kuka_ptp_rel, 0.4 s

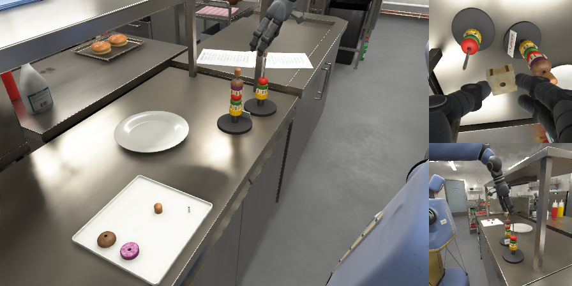R joints 147 51 -122 102 -74 31 37, 763 -346 1152, 30 22 -93, -28 95 13, 33, tips 0 -24 179, 15 28 181, -15 35 178. Torso joints 480. Base. Camera 55 542 1552, 59 -55 -59, -68 -74 1

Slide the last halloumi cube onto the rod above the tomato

PTP_REL {A1 -0.55, A2 0.06, A3 -1.71, A4 -3.98, A5 -1.17, A6 -2.84, A7 3.41}
GRIP(18.6)
